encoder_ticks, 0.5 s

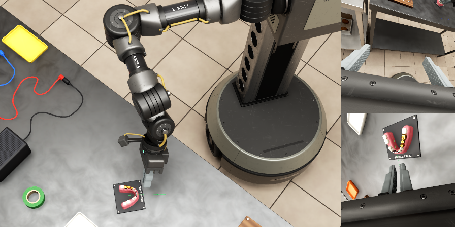R joints 98 96 -102 108 -62 -24 13, 417 -671 61, 45 -29 -85, -88 4 -48, 8. L joints 81 42 -62 120 -61 4 -72, 504 74 217, 19 -76 -62, -90 -39 20, 110. Torso joints 748. Camera 934 -780 1578, -42 14 -90, 27 96 2
3160,3141,886,3281,1347,1774,2194,8,2971,2522,1348,3411,1352,2089,1231,110,748

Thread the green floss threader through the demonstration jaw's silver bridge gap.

3182,3054,951,3325,1103,1714,2347,9,2971,2522,1348,3412,1352,2089,1232,110,748
